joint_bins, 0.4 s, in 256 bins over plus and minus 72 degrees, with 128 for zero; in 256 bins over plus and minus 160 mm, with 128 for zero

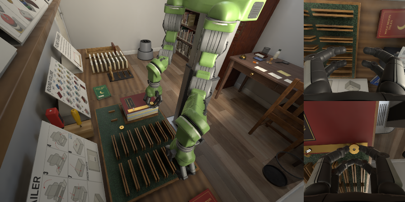R joints -51 -5 77 37 54 -140 -73, 370 161 114, 0 0 -100, -100 3 0, 19, tips 18 -17 146, 18 17 146, -18 5 142, -18 -5 142. L joints 44 8 72 30 125 141 -8, 437 546 141, 0 1 -100, -1 100 1, 36, tips 18 27 131, 18 -26 131, -18 -26 130, -18 26 131. Torso joints 720. Base. Camera 655 717 695, -33 -67 -66, -91 40 5

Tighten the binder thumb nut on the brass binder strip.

131 127 140 111 120 139 200 6 128 132 125 128 123 124 128 123 124 128 133 124 128 128 128 128 128 128 128 73 128 128 128 128 128 128 128 128 128 128 128 128 128 128 128 128
